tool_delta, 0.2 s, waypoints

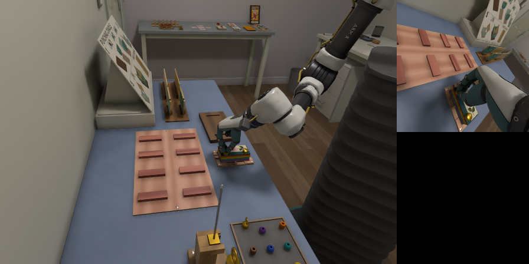R 117 490 623, -1 100 -1, -77 0 64, 0, tips 12 41 123, 23 52 125, 6 56 125, -10 42 58, -22 41 53. Base. Camera 1310, 3 57 82, 100 -5 0

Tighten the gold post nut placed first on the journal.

R500500505500499542502t503497501i500502501m500500499r500499503l501500502 B500500500
